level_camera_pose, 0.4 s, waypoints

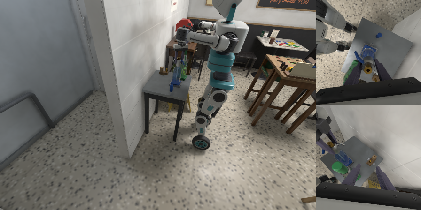R 264 471 1543, -56 81 -17, -30 0 95, 60. L 220 550 1312, 0 100 0, -96 0 -27, 49. Base. Camera 1496, 3 64 77, 100 -4 0
R566618636444581483470500595060 L555638578500600500404500473049 B500500500

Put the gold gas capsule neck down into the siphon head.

L555638578500600500404500473072
